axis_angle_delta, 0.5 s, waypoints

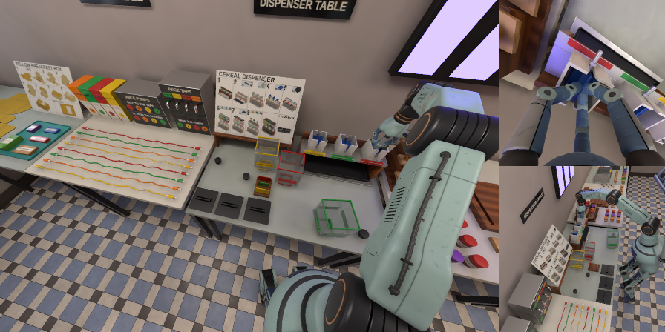R 519 -413 161, 2 -1 -100, 29 96 0, 0, tips 0 -9 146, 4 4 146, -5 4 145. Base. Camera 45 205 721, 58 -4 -81, -7 -100 0

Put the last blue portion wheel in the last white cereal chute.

position: 0.0 0.0 0.4; gripper: 1.0; thumb: 0.0 -0.7 0.0; index: 0.7 0.4 0.0; middle: -0.6 0.3 0.0
base: 0.0 0.0 0.0
